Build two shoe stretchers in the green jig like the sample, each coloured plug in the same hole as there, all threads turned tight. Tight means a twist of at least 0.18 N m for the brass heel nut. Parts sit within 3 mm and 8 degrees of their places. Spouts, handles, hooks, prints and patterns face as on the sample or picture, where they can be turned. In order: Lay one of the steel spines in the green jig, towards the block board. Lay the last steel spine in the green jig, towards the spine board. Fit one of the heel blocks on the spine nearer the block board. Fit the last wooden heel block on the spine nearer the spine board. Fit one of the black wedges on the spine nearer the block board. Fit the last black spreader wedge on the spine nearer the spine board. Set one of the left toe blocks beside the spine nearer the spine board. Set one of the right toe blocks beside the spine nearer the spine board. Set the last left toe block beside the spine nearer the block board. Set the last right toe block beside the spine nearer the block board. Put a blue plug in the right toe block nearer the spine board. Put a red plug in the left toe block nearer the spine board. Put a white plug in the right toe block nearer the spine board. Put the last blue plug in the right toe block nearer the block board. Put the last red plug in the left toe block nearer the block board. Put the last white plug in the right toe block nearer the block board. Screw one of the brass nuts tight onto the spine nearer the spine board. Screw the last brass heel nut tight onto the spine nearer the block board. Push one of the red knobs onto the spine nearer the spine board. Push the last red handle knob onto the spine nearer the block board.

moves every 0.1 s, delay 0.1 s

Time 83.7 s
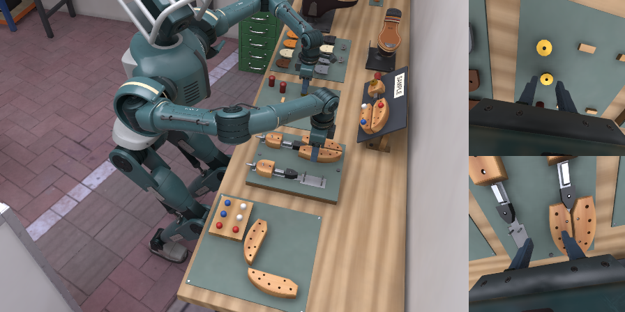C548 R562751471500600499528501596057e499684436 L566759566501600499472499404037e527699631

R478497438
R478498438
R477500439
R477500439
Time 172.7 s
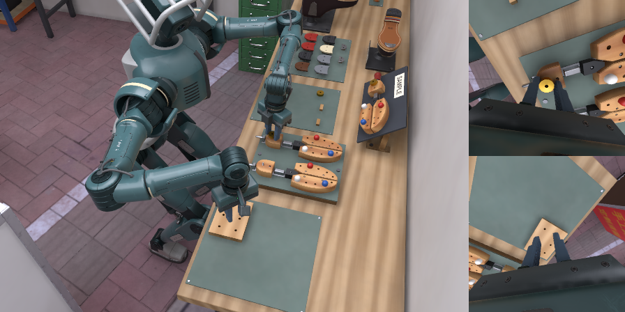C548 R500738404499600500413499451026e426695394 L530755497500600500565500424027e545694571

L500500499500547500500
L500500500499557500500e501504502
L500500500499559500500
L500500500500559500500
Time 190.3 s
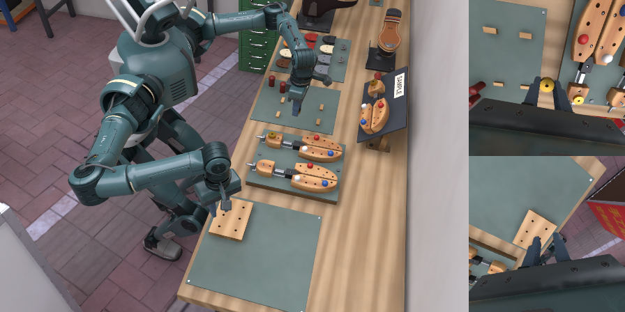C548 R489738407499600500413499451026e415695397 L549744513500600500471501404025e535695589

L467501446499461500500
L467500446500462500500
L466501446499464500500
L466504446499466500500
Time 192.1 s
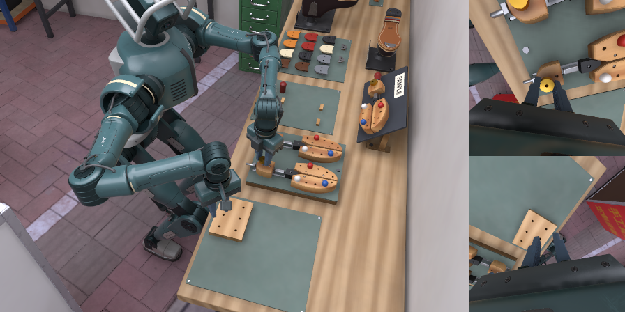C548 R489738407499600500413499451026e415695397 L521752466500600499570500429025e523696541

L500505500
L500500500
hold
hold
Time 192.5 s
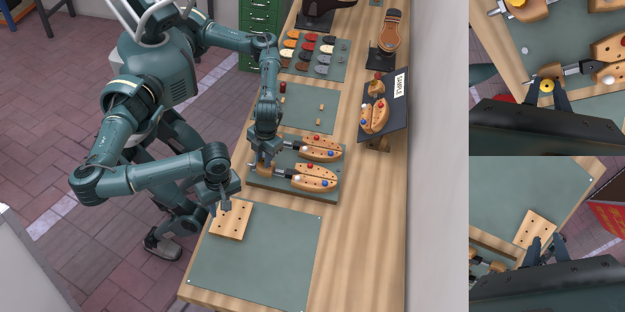C548 R489738407499600500413499451026e415695397 L521754466500600499570500429025e523697541

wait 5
L499501500
hold
L501501499
L501501499
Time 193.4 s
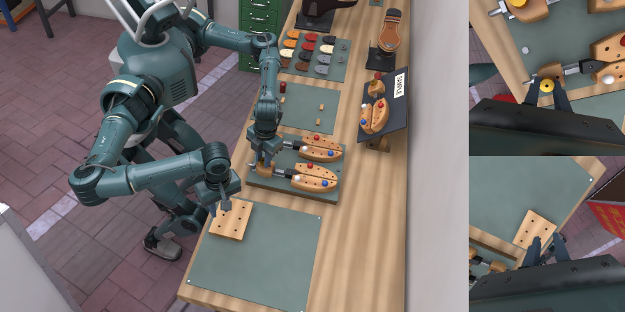C548 R489738407499600500413499451026e415695397 L521753466500600499570500429025e523697541

L502502500
hold
L502502501
L501502502
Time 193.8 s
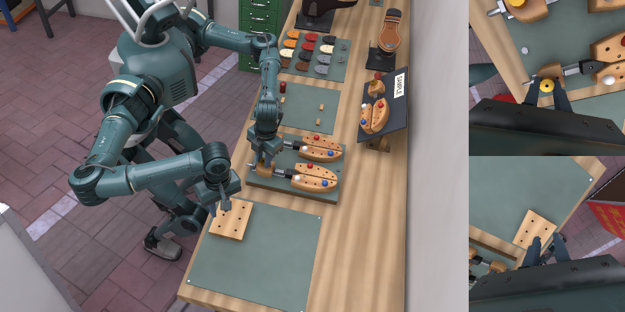C548 R489738407499600500413499451026e415695397 L521754465499600499570500429025e523697541

hold
L500500501
L500500500
L499501500
L499501499
L500502499
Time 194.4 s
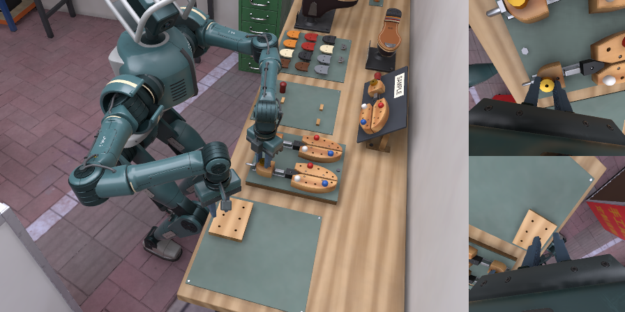C548 R489738408499600500413499451026e415695397 L521754466500600499570499429025e523698541

hold
L501502500
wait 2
L501502500500525500500
L501502500500549500500
L501502500500559500500e500501499
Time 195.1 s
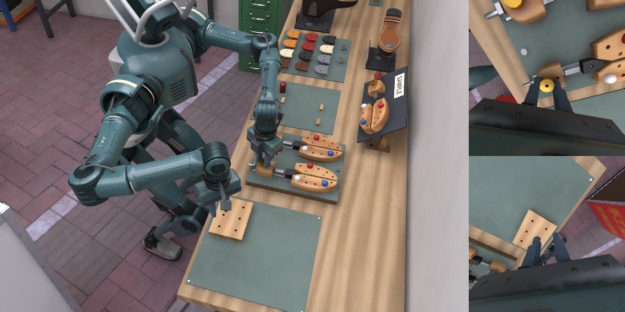C548 R489738407499600500413499451026e415695397 L521754466500600499560499420025e523698541

L501502500500559500500
L501502500500560499500
L501502500500561499500
L501502500500560500500e500501499
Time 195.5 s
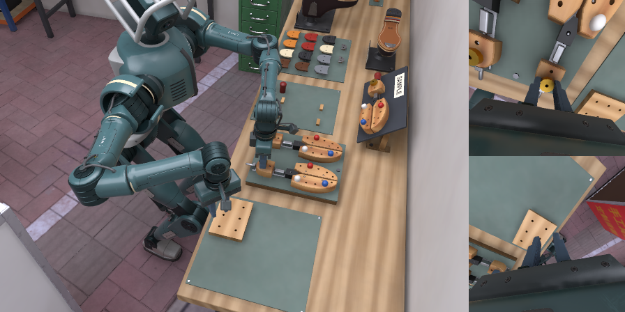C548 R489738407499600500413499451026e415695397 L521754466500600499467499406025e524700541

L501502500500560500500
L501501500500561499500
L501501500500561499500
L500501500500560499500e500500499
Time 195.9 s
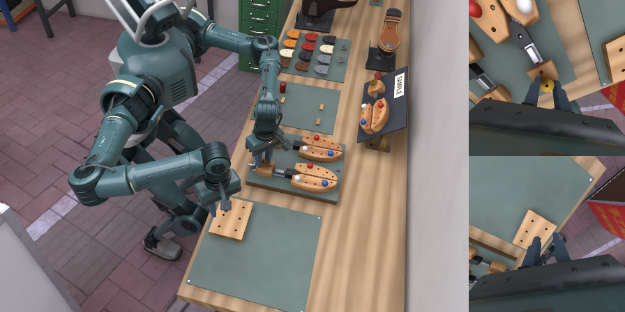C548 R489738407499600500413499451026e415695397 L521754466500600499410499456025e524700541

L500501500500560499500
L500501500500561500500
L500501500500560500500
L500501500500559499500e500501500
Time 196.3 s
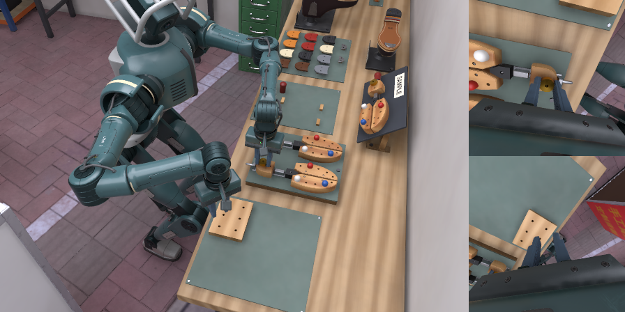C548 R489738407499600500413499451026e415695397 L521754466500600499409500542025e524701541

L500501500500560499500
L500501500500560499500e500499500
L500501500500560500500
L500501500500560500500
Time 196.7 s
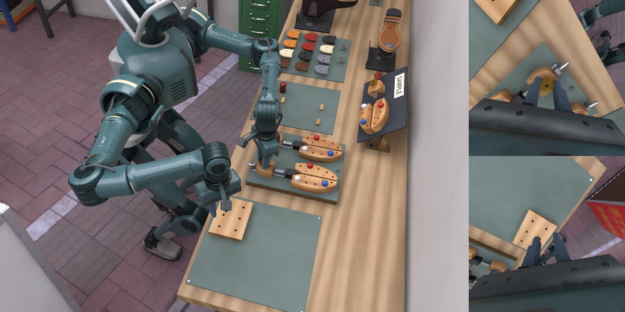C548 R489738407499600500413499451026e415695397 L521754466500600499475501597025e524701541

L500501500500559500500e500501501
L500501501500559500500
L500501501500559500500
L500501501500559500500e500500500
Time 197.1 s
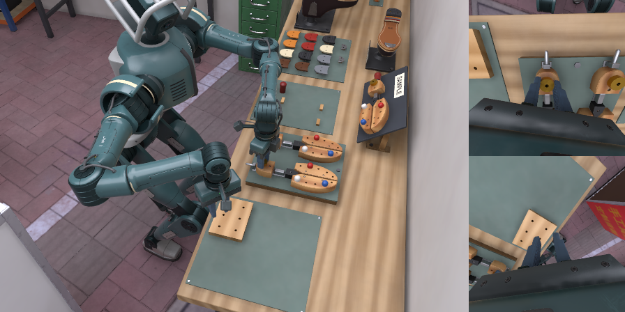C548 R489738407499600500413499451026e415695397 L521755466500600499567501574025e524702541

Re500500500 L500501500500556500500
L500501500500536500500
hold
hold
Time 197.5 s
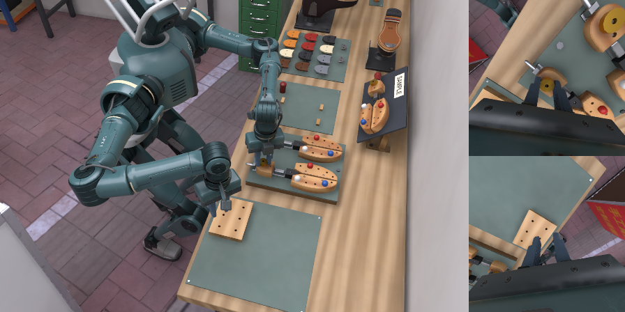C548 R489738407499600500413499451026e415695397 L521755466500600499598500520025e524701541

hold
L500501501500498500510
L500501501500492500500
L500501500500472500500
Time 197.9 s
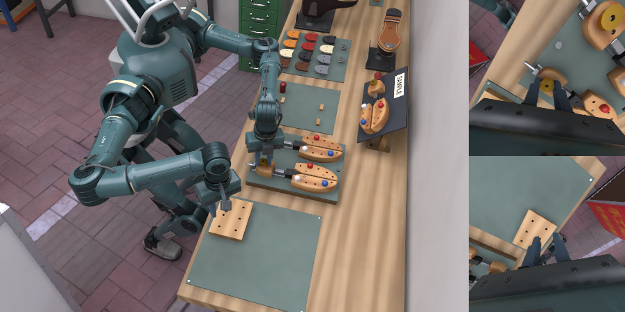C548 R489738407499600500413499451026e415695397 L521755466500600499598501520030e524701541

L500500500500452500500
L500500500500443500500
L500499500500441500500
L500499500500441500500e500497500
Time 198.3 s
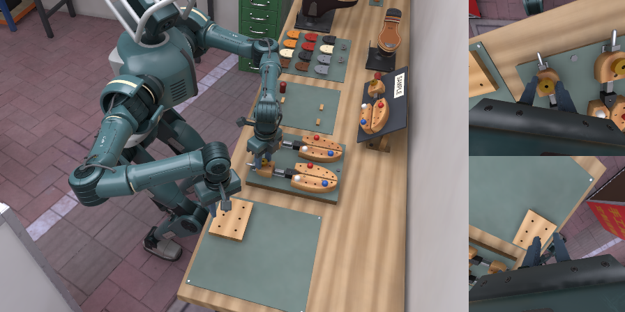C548 R489738407499600500413499451026e415695397 L521755466500600499562501578035e524702541

L500500500500441500500
L500500500500441500500
L500500500500441500500e500497501
L500500500500442500500
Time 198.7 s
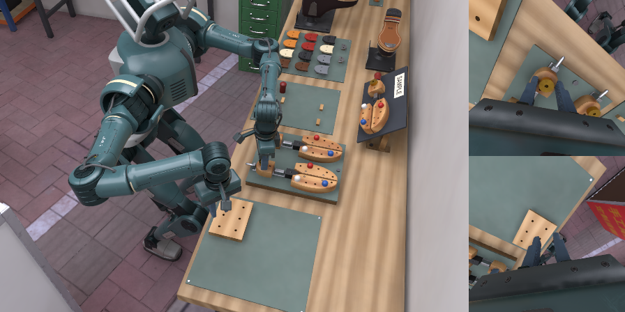C548 R489738407499600500413499451026e415695397 L521755466500600499479501598035e524702541

L500500500500441500500
L500500500500441500500
L500500500500441500500e500497501
L500500500500440500500
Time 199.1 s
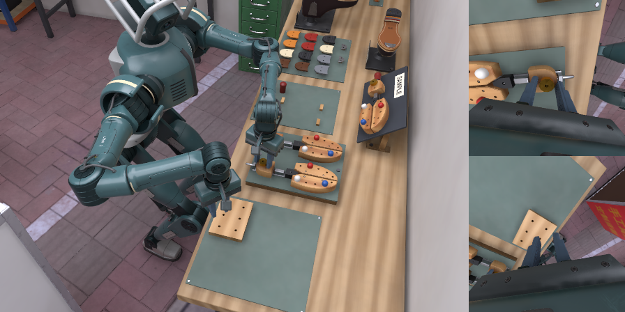C548 R489738407499600500413499451026e415695397 L521755466500600499412500547035e524701542

L501499500500440500500
L500500500500441500500e499496499
L500500500500442500500
L500499500500441500500
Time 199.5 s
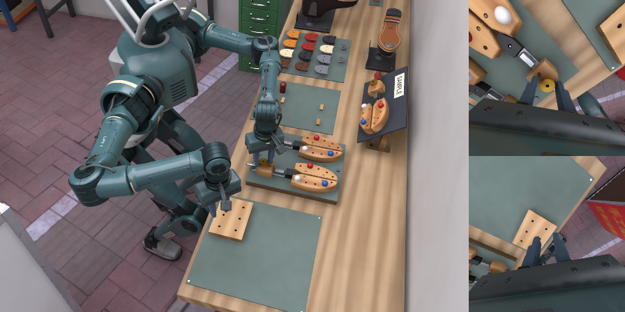C548 R489738407499600500413499451026e415696397 L521755466500600499413500452035e524700541

L500499500500441500500
L500500500500441500500e500498501
L500500500499441500500
L500500500499440500500e501496502
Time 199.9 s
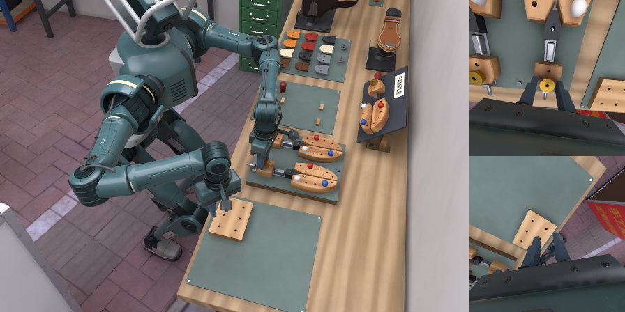C548 R489738407499600500413499451026e415696397 L521754466500600500470500404035e523699541

L500501500500440501500
L500500500500441500500
L500500500500446500500e499496499
L500500500500465500500
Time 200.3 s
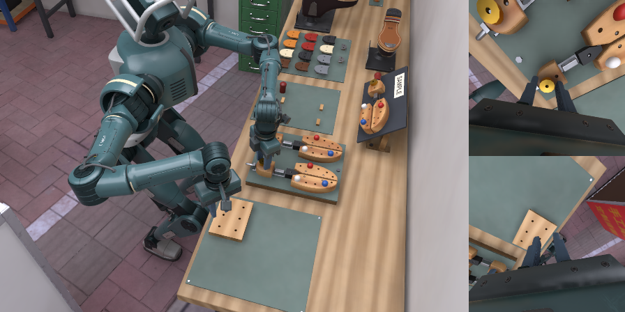C548 R489738407499600500413499451026e415695397 L521755466500600499554500416035e524699541

L500499500500487500500
hold
L500500500
L500501500500500500481
